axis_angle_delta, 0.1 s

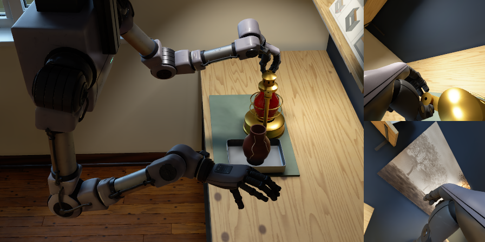R 505 -221 301, 65 -25 -72, 72 -12 69, 96, tips 15 -12 123, 26 105 124, 5 106 125, -16 106 122, -40 102 103. L 557 496 232, 1 -2 -100, -71 -70 1, 27, tips 16 -26 124, 22 -68 125, 5 -68 125, -11 -40 62, -27 -38 56. Base. Camera 430 -1086 1230, -10 78 -62, 99 11 -2

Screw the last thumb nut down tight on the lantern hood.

right position: 0.0 0.0 0.0; rotation: 0.75 0.08 0.66 0.1
left position: 0.0 -0.1 0.0; rotation: 0.09 0.04 0.99 6.7; gripper: 1.8; thumb: -0.1 -0.4 0.0; index: -0.1 0.8 0.0; middle: 0.0 0.4 0.0; ring: 0.0 0.0 0.4; little: 0.0 0.0 0.3
base: 0.0 0.0 0.0
